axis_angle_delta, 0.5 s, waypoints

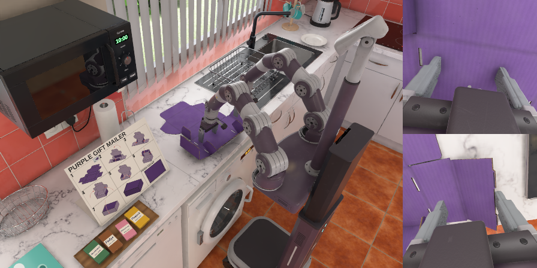R 494 -203 970, 2 6 -100, -2 -100 -6, 82. L 523 47 926, 10 0 -99, -4 -100 0, 94. Base. Camera -305 1007 2137, 49 -54 -69, -72 -69 2

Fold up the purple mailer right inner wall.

right position: -0.1 5.1 3.6; rotation: 0.81 -0.57 -0.12 18.2; gripper: 8.0
left position: 0.1 0.0 -0.9; rotation: -0.22 -0.94 0.25 0.4; gripper: 9.4
base: 0.0 0.0 0.0
